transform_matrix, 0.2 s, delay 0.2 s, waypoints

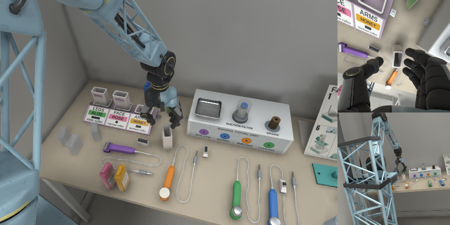R 623 47 150, 1 -1 -100, 62 -79 2, 55, tips 0 -40 176, 30 38 178, 0 38 178, -30 38 178. Camera 163 -264 831, 56 34 -75, 52 -86 -1
matrix: 0.788 0.615 0.010 0.623 0.615 -0.788 -0.014 0.047 0.000 0.017 -1.000 0.150; gripper: 0.055; thumb: 0.000 -0.040 0.176; index: 0.030 0.038 0.178; middle: 0.000 0.038 0.178; ring: -0.030 0.038 0.178

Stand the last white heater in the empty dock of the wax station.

matrix: 0.806 0.591 0.012 0.619 0.591 -0.806 -0.023 0.025 -0.004 0.026 -1.000 0.133; gripper: 0.056; middle: 0.000 0.037 0.178; ring: -0.030 0.039 0.178
